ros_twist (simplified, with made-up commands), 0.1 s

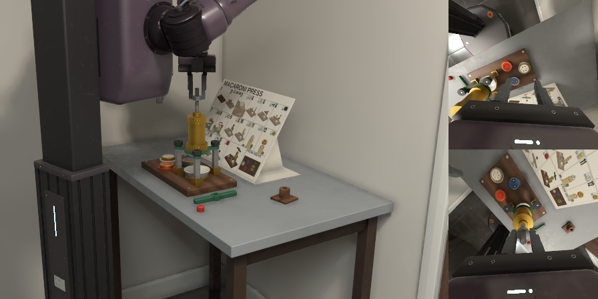R 352 0 286, 0 0 -100, 66 -75 0, 27. L 387 202 243, -1 0 -100, 72 70 -1, 47. Base. Camera -910 -1163 630, 74 61 -29, 64 -76 2

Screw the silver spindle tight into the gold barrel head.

right_twist: {linear: {x: -0.003, y: 0.002, z: -0.004}, angular: {x: 0.01, y: 0.00, z: -0.04}}
right_gripper: {position: 0.040}
left_twist: {linear: {x: 0.002, y: -0.003, z: 0.000}, angular: {x: 0.00, y: 0.00, z: 0.00}}
left_gripper: {position: 0.047}
cmd_vel: {linear: {x: 0.000, y: 0.000}, angular: {z: 0.00}}
